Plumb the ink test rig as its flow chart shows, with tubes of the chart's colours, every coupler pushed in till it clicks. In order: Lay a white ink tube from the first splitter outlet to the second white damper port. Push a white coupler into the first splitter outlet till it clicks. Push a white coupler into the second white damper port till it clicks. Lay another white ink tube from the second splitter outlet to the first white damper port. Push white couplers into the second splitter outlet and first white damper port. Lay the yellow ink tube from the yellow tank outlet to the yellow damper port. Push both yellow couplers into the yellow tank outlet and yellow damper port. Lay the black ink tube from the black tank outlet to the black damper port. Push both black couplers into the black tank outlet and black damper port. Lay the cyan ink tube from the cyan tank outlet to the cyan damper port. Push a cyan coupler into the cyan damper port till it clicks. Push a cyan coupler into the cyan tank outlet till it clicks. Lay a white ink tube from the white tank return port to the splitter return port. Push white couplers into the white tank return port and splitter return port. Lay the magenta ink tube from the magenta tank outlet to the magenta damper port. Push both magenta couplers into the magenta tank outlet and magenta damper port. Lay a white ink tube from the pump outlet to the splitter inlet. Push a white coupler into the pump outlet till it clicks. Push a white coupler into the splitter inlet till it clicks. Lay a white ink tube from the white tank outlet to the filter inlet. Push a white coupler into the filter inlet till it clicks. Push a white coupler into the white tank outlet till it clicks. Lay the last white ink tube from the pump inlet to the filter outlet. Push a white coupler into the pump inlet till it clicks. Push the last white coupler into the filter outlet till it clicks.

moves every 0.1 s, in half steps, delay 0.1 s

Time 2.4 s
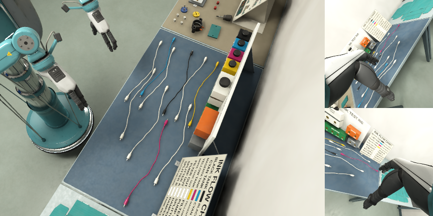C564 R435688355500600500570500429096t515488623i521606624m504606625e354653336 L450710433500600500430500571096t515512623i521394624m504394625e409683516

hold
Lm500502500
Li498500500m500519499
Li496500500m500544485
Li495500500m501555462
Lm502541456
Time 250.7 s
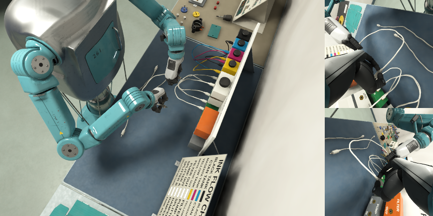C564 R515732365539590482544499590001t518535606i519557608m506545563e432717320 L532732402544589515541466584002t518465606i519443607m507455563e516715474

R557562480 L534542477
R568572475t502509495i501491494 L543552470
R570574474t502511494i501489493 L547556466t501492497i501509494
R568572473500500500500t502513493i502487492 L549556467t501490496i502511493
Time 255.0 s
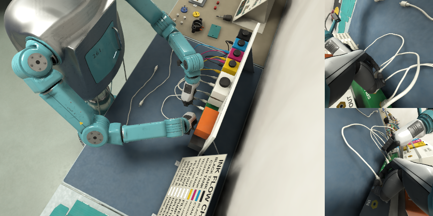C564 R549759351538591482543500590001t521536605i518557608m506545563e453713331 L551756388544589515541466584001t518465606i518443607m507455562e515714464

L500500500
hold
hold
hold
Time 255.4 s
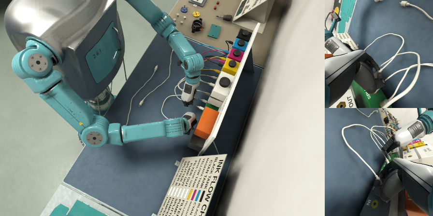C564 R549759351538591482543500590001t520536605i518557608m506545563e452713330 L551756388544589515541466584001t518465606i518443607m507455562e515714464

R503498496t499509495i502490494
R502500498t501500500i500499500
R496502501497500493500t500499500i500501500
R489502505493500489500t500498500i500502500
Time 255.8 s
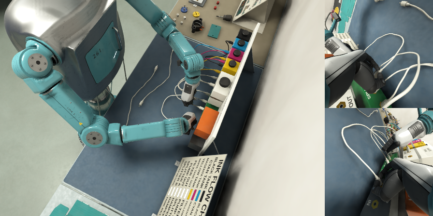C564 R549758351539590482543500590002t520535606i518558608m506545563e452713330 L551756388544589515541466584001t518465606i518443607m507455562e515714464

R483504508493500489500t500498500i500502500
R480504509493500489500t500497500i500502500
Rt500497500i499503500
R496500501t499499500i499503499m500499505
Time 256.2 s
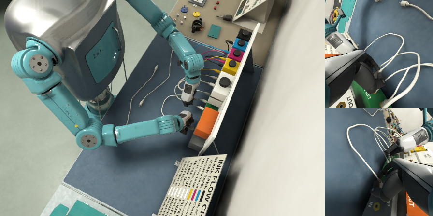C564 R546759353546586477543500590006t520532606i518561609m506545563e447716329 L551756388544589515541466584001t518465606i518443607m507455562e515714464

R500500500t498500500m500499506
Rm500500506
Rm500500506
Rm500499505
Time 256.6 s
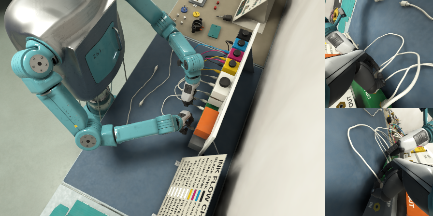C564 R546759353546586477543500590008t518531606i518563608m506545569e446717329 L551756388544589515541466584001t518465606i518443607m507455562e515714464

Rm500500502
Rm500500502
Rt499502500i500497500m500500502
R500498500t499505500i500495500
R502498502i501495500
R502498500i501495500
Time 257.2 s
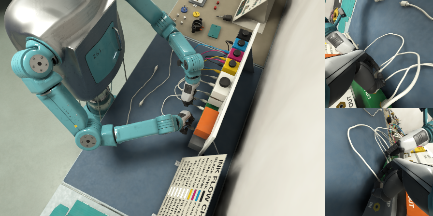C564 R546759353546586478543500590004t517533606i518561608m507544574e446717329 L551756388544589515541466584001t518465606i518443607m507455562e515714464

Ri500495500
Rt500496500i500495500
Rt500497500i500499499
R500500500t501506497i501494496m500500498
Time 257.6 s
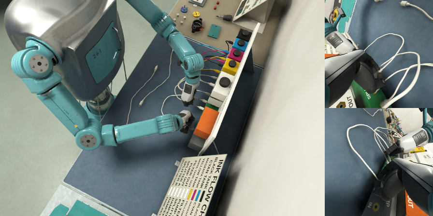C564 R546758353546586478543500590000t517535606i519556608m507544574e446717329 L551756388544589515541466584001t518465606i518443607m507455562e515714464

Rt502515492i503488491m500500497
Rt503520488i504483488m500500497
Rm500500497
R500498500t503520488i504482487m500500497
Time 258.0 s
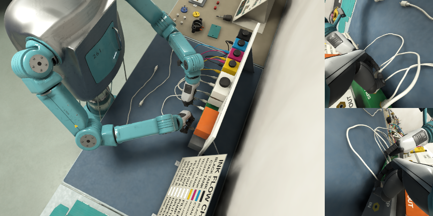C564 R546758353546586477543500590000t518536606i519555607m507544571e446717329 L551756388544589515541466584001t518465606i518443607m507455562e515714464

R503496496m500500497
R507496495m500500497
R509496491m500500497
R514496490
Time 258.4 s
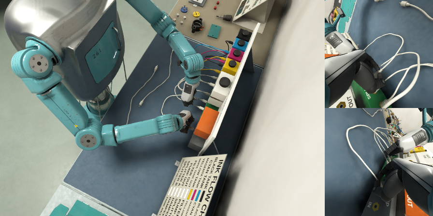C564 R546758353546586478543500590000t518536606i519554607m507544568e446716329 L551756388544589515541466584001t518465606i518443607m507455562e515714464

R514496488t502520487i504481487m500500497
hold
R512496488
Rm500501498
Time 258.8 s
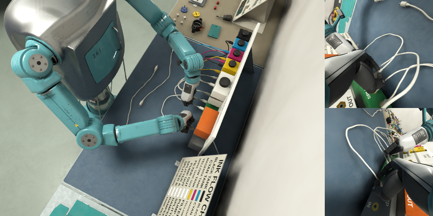C564 R547758353545586478543500590000t519537606i519554608m507544565e447716329 L551756388544589515541466585001t518465606i518443607m507455562e515714464

hold
hold
R515494482
R519492478
R521492477
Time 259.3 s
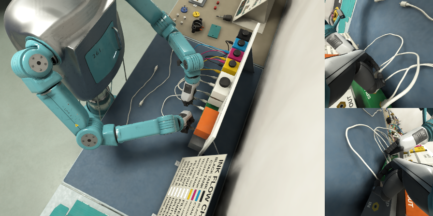C564 R547759352545586478543500590000t519537606i519554608m507545563e447716329 L551756388544589515541466585001t518465606i518443607m507455562e515714464

R521492479
R524492475
R528492474
R528492472
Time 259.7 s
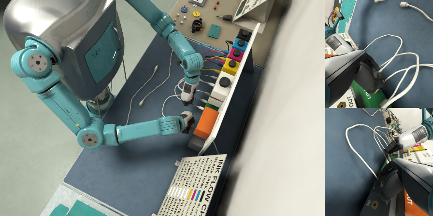C564 R547758352545587479542500591000t519537605i519555608m507545563e449715329 L551755389544589515541466585001t518465606i518443607m507455562e515714464

R526492473
R517494482
R507494491
R505496493
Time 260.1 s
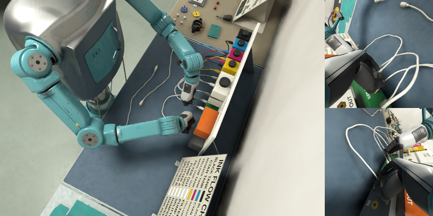C564 R547758352545587478542501591000t519537605i519555608m507545563e448715329 L551755389544589515541466585001t518465606i518443607m507455562e515714464

hold
hold
hold
hold
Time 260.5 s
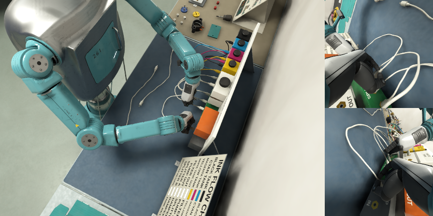C564 R547758352546586478543500590000t519537606i519555608m507545563e448716329 L551756388544589515541466584001t518465606i518443607m507455562e515714464

R505498495
R502498498
R498500500
R496500501
Rt502520487i504480485
